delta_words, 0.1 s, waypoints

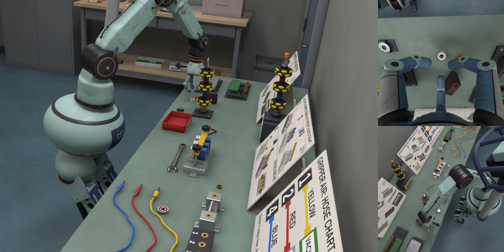R 77 694 1935, -1 100 0, 70 1 71, 35, tips 0 -29 135, 20 12 131, -21 12 131. Base. Camera 755, 3 42 91, 100 -8 0

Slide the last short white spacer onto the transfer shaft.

R up 1 tipaway 0 open 4t500500497i502501502m498502502 B499500500
